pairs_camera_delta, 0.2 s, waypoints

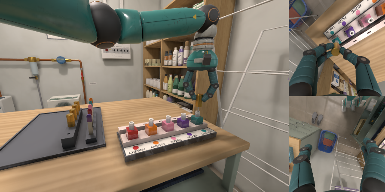R 347 -102 -160, 0 97 25, -70 -18 69, 126, tips 0 -75 146, 12 74 147, -12 74 147. L 185 1 418, 2 97 23, -95 -5 30, 13, tips 0 14 146, 12 -16 147, -12 -15 147. Base. Head 45 14. Camera 238, 0 -97 -25

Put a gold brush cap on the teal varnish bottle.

R: position x=-1 y=+0 z=+0 rotation rx=+0.3 ry=+0.0 rz=+0.1 index index_x=+0 index_y=+0 index_z=+0 middle middle_x=+0 middle_y=+0 middle_z=+0 | L: position x=+0 y=+10 z=+3 rotation rx=-0.5 ry=+0.0 rz=+0.4 grip=-13 thumb thumb_x=+0 thumb_y=-10 thumb_z=-3 index index_x=+0 index_y=+9 index_z=-3 middle middle_x=+0 middle_y=+8 middle_z=-3 | base forward=+0 left=+0 turn_left=+0.0 | head pan=-0.1 tilt=+0.0
